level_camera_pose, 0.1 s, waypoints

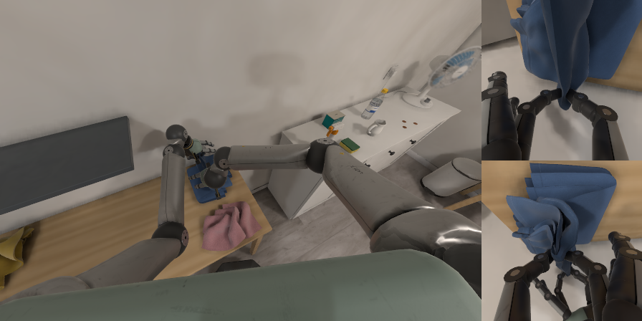R -143 642 406, -25 81 53, -90 0 -44, 4, tips 0 -18 144, 23 78 145, 0 4 143, -23 87 141. L -208 637 527, 14 93 34, -89 27 -37, 1, tips 0 14 143, 23 -88 141, 0 -5 145, -23 -78 145. Base. Head -6 52. Camera 768, 0 79 61, 100 0 0
R464661352475581553410500456004t500500500i500500500m500500500r500500500 L448659382514593534411527463001t500500500i500500500m500500500r500500500 B500500500 E500500

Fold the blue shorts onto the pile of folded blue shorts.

R462663351474581553410501456000t500524488m500470480 L446661381513593534411526463001t500478489i500499500m500532478r500499500 B500499500 E505496
